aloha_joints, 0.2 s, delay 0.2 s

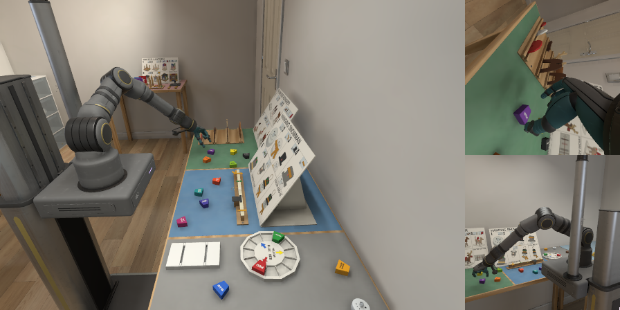R joints -91 61 -33 86 131 -8 -126, 356 484 837, 47 -22 -86, 42 91 0, 37, tips 12 5 105, 13 73 105, 5 36 62. Torso joints 578. Base. Camera 484 -692 1386, 0 88 -47, 100 -2 -2
[-1.596, 1.060, -0.575, 1.496, 2.281, -0.145, -2.208, 0.46, 0.012, 0.005, 0.105, 0.013, 0.073, 0.105, 0.005, 0.036, 0.062, 0.578, 0.000, 0.000, 0.000]

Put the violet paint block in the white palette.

[-1.596, 1.171, -0.640, 1.462, 2.271, -0.051, -2.141, 0.35, 0.013, 0.010, 0.105, 0.012, 0.065, 0.105, 0.005, 0.036, 0.062, 0.578, 0.000, 0.000, 0.000]
